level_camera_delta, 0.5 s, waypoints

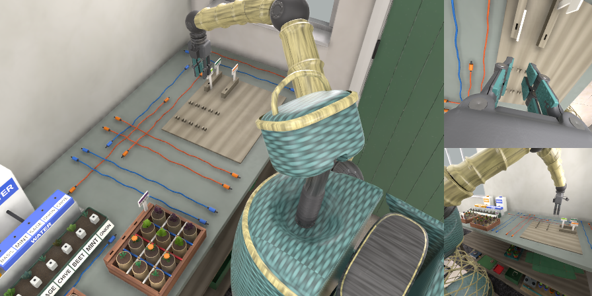R -77 1096 1414, 7 100 -4, 87 -8 -49, 28. Base. Camera 2060, 0 75 67, 100 -1 0

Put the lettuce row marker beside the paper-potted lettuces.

R519500570501500500500 B500500500
